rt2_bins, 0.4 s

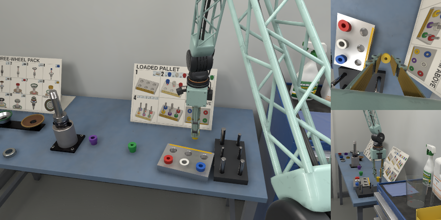R 258 -707 79, 0 -1 -100, 0 -100 1, 37. Base. Camera 216 220 816, 16 -81 -56, -98 -17 -2

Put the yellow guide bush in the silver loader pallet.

0 105 187 140 128 128 128 213 128 128 128
